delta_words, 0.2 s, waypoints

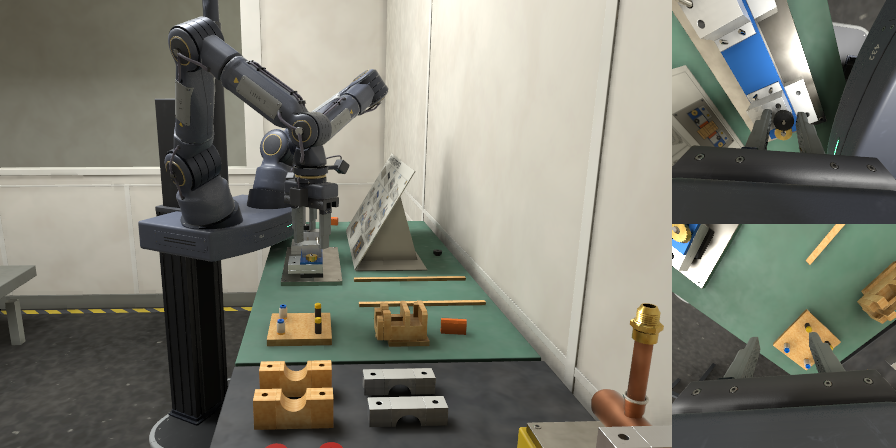R -51 288 1048, 0 100 0, 75 0 -66, 62. L -84 350 1429, 0 100 0, -90 0 44, 31. Base. Camera 449, 0 24 97, 100 0 0

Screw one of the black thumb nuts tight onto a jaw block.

R right 0 L right 1 ccw 27 B500500500
